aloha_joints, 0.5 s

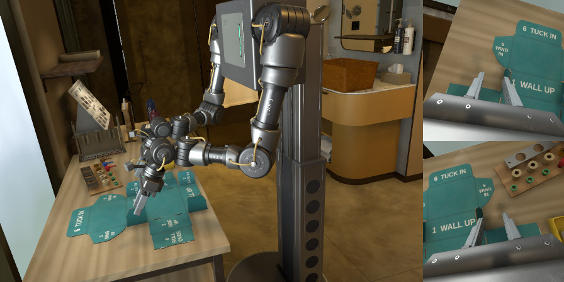R joints 9 12 -41 99 32 -70 12, 525 -159 89, 58 -4 -82, -3 -100 3, 40. L joints 11 2 -35 93 38 -72 -3, 541 128 88, 52 2 -85, 0 -100 -2, 40. Torso joints 918. Base. Camera 501 1094 641, -22 -91 -35, -96 26 -9
[0.188, 0.035, -0.619, 1.621, 0.661, -1.249, -0.049, 0.36, 0.162, 0.204, -0.722, 1.722, 0.566, -1.227, 0.210, 0.36, 0.918, 0.000, 0.000, 0.000]

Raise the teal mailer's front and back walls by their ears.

[0.361, -0.081, -0.503, 1.418, 0.601, -1.535, -0.106, 0.36, 0.002, 0.357, -1.155, 1.869, 1.136, -0.727, 0.099, 0.36, 0.918, 0.000, 0.000, 0.000]
